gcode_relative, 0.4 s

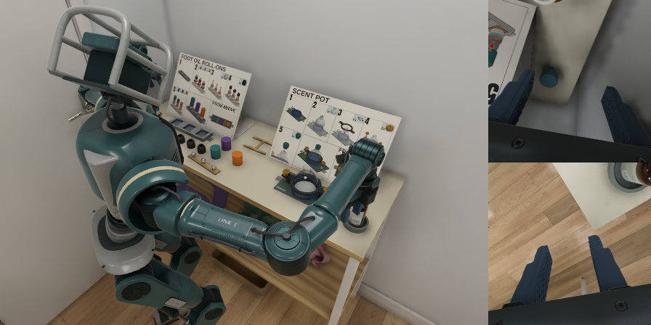R 515 -370 172, 0 0 -100, 99 13 0, 40. L 254 737 118, 27 14 -95, -50 87 -2, 72. Base. Camera 8 -782 855, 32 70 -64, 90 -44 -2

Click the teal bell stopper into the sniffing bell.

T2 G91 G1 X21.5 Y11.0 Z-27.1 A-0.1 B0.1 C-2.4 S72.0
